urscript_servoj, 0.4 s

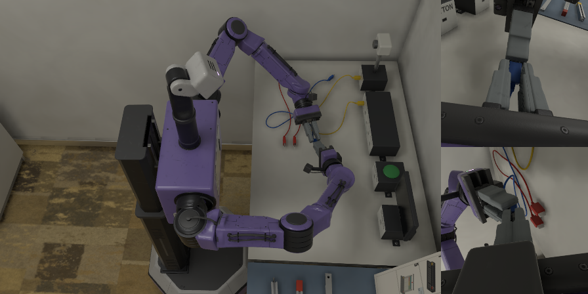R joints 97 9 59 76 27 -48 -6, 482 169 849, -24 91 -35, 9 -34 -94, 3. L joints 128 71 21 110 27 -50 71, 473 205 846, 25 -93 -28, -97 -26 1, 16. Torso joints 633. Base. Camera 238 -763 2224, -7 56 -83, 100 4 -6
servoj([1.6868, 0.1631, 1.0248, 1.3181, 0.4795, -0.8325, -0.0974]) # right
rq_move(246) # right
servoj([2.2408, 1.2391, 0.3659, 1.9181, 0.4776, -0.8725, 1.2312]) # left
rq_move(212) # left
set_torso([0.633])
set_base([0.000, 0.000, 0.0000])

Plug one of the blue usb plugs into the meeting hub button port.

servoj([1.7016, 0.1920, 1.0210, 1.3377, 0.4800, -0.8477, -0.0908]) # right
rq_move(183) # right
servoj([2.2407, 1.2388, 0.3659, 1.9184, 0.4773, -0.8716, 1.2308]) # left
rq_move(255) # left
set_base([0.000, 0.000, -0.0003])
